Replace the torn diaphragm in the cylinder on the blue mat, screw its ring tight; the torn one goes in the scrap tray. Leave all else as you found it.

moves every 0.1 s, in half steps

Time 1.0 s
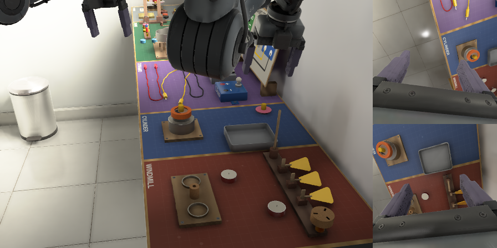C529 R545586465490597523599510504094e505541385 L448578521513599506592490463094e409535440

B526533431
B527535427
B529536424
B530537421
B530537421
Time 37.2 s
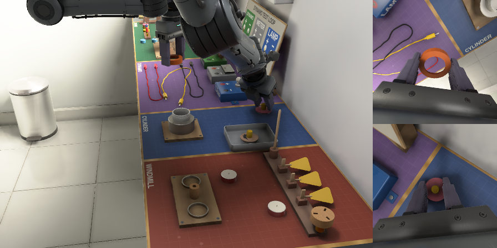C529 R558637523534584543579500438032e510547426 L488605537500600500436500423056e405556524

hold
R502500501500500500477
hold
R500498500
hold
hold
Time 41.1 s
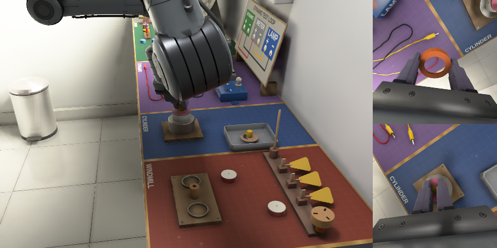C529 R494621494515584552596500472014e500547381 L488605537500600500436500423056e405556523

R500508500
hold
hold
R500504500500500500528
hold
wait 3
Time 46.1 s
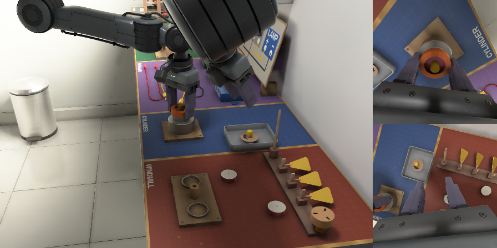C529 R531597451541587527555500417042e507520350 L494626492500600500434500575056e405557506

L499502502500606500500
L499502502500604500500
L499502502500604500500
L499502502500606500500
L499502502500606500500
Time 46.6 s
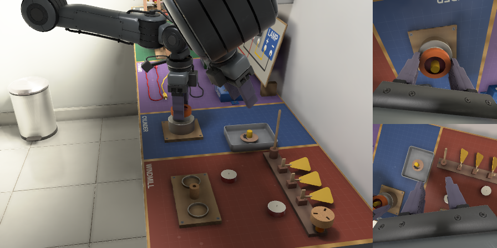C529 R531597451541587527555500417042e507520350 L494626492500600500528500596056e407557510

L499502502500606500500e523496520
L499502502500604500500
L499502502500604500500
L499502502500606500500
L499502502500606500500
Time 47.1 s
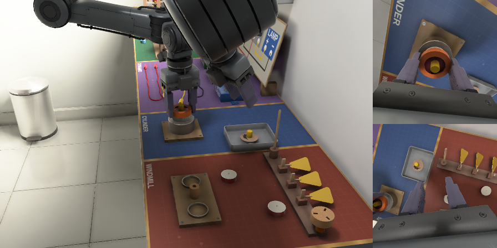C529 R531597451541587527555500417042e507520350 L494627492500600500596500529056e414556515

L499502502500606500500
L499502502500606500500
L501502503502604501500
L501502503502604501500
L501502503502606501500
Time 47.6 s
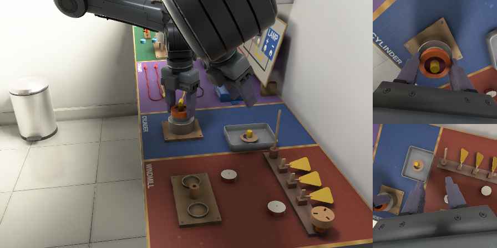C529 R531597451541587527555500417042e507520350 L494627492500600499576499435056e425551526

L501502503502606501500
L501502503502604501500
L501502503502604501500e532474530
L501502503502606501500
L501502503503606499500
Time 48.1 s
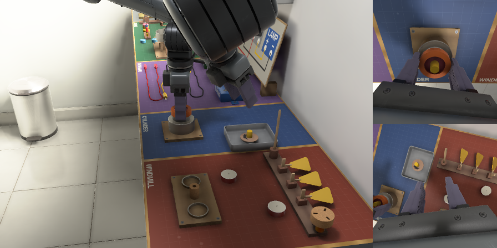C529 R531597451541587527555500417042e507520350 L494627492500600499496499400056e435543536

L501502503503604499500
L501502503503604499500
L500502500501606498500e528474518
L500502500501606498500
L500502500501604498500
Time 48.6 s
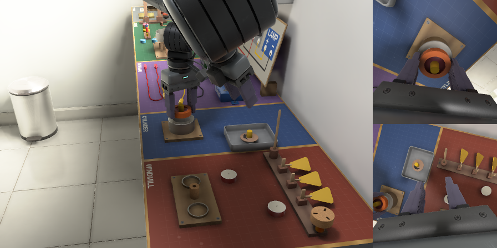C529 R531597451541587527555500417042e507520350 L494627492499600500409499458056e443535541

L500502500501604498500
L500502500501600498500e537458515
L500502500501582498500e544448513
L500502500501558498513e540452507
L499502502501532498500
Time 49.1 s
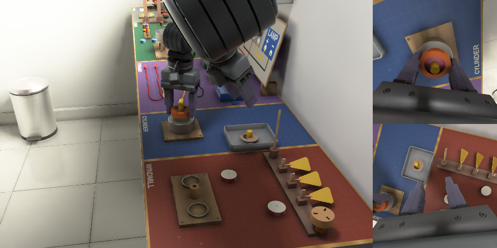C529 R531597451541587527555500417042e507520350 L494627492499600500408499538056e454523544

hold
hold
hold
hold
L501500498498476499500e508490501
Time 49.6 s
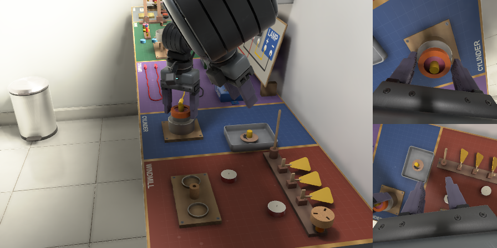C529 R531597451541587527555500417042e507520350 L494627492500600501410500543069e455523544

L501500498498450499500
L502500501500424500500
L497500501500404500500
L500500500500396500500
L500500500500394500500
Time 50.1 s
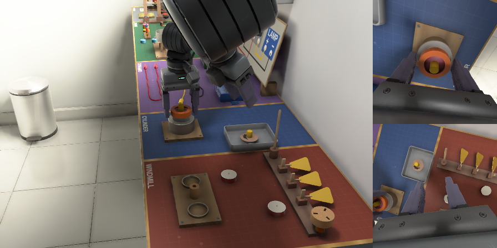C529 R531597451541587527555500417042e507520350 L494627492500600500405500469069e450527544

L500500500500394500500
L500500500500394500500
L500502500502394501500
L500502500502394501500
L500500500500394500500
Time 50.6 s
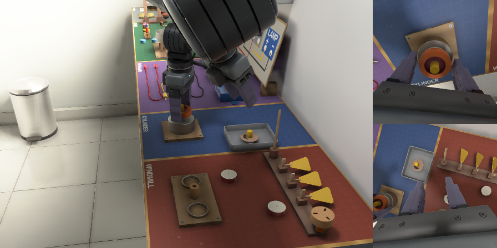C529 R531597451541587527555500417042e507520350 L494627492500600500478500403069e443536541

L500500500500394500500
L500500500500394500500
L501500498501396498500e466532476
L500500500503396499500
L500500500500394500500e462534462
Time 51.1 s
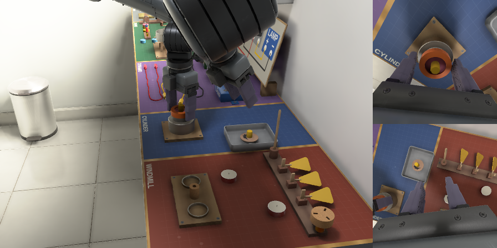C529 R531597451540587527555500417042e507520350 L494627492500600500571500430069e434544536

L503500499500394500500
L498500499500394500500
L500500500500394500500
L500500500500394500500
L501500498502394501500
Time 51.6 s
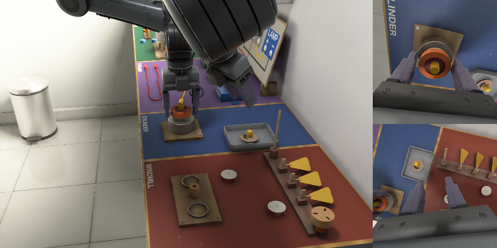C529 R531597451541587527555500417042e507520350 L494627492500600499597500525069e423552525

L500500500502396501500
L500500500501396498500
L500500500501394498500
L500500500500394500500
L500498500500396500500
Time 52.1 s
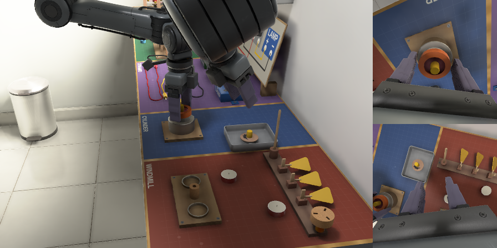C529 R531597451541587527555500417042e507520350 L494627492500600499528501596069e413556514

L500500500503396499500
L500500500503396499500
L500500500500396500500
L502500501500396500500
L500500500501396498500
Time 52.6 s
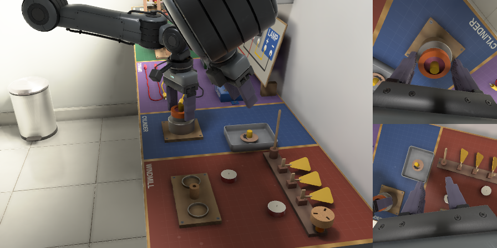C529 R531597451541587527555500417042e507520350 L494627492499600500433500574069e407557509

L500500500501394498500
L500500500500394500500
L502500501502394501500
L500500500502396501500
L500500500500396500500
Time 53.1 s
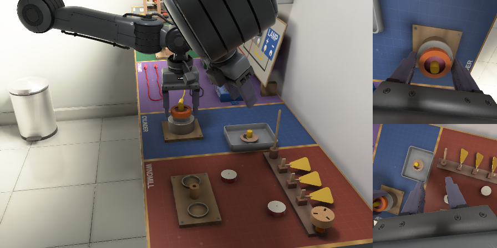C529 R531597451541587527555500417042e507520350 L494627492500600500402500481069e406557505

L500500500501394498500
L500500500502394501500
L500500500500396500500e511498487
L502498501500400500500
L499500502502416501500
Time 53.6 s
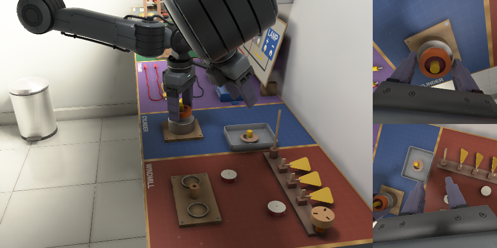C529 R531597451541587527555500417042e507520350 L494627493500600499464499407069e408557500

L500500500502440501500
L500500500500470500500
L500500500500492500500
hold
L500500500500502500477
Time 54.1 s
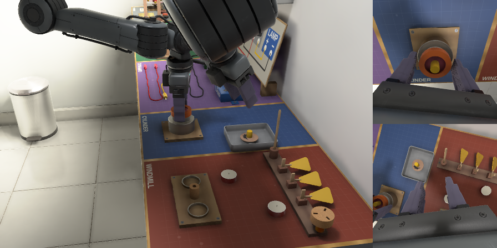C529 R531597451541587527555500417042e507520350 L494627492500600500491500400069e410556498

L500500500
L500500500500500500500
hold
hold
hold
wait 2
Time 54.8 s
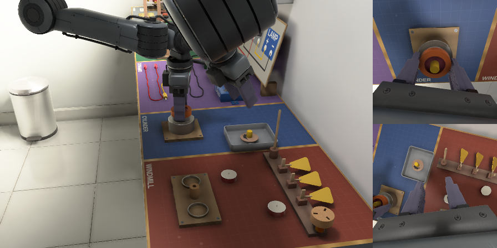C529 R531597451541587527555500417042e507520350 L494627492500600500491500400056e410556498

hold
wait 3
L499500502500522500500
L499500502500548500500
L499500502500572500500
L499500502500592500500
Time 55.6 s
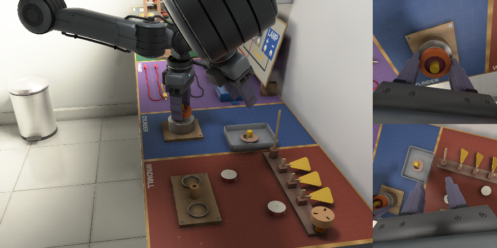C529 R531597451541587527555500417042e507520350 L494627492500600500459500409056e408557500

L500500500500602500500
L500500500500604500500
L500500500500604500500
L500500500500604500500
L500500500500604500500
